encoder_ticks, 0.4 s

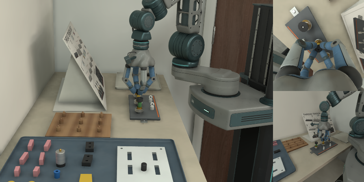R joints 52 -72 -7 135 0 52 114, 399 -43 76, 0 0 -100, -6 -100 0, 19, tips 0 -19 156, 19 0 156, 0 19 156, -18 0 157. Torso joints 549. Base. Camera 873 1170 504, -34 -89 -32, -94 34 4
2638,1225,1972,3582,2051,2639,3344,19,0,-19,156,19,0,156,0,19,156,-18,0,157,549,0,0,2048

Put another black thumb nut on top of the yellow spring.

2630,1234,1970,3589,2051,2631,3914,4,0,-10,152,3,-1,148,0,3,147,-2,-1,148,550,0,0,2048
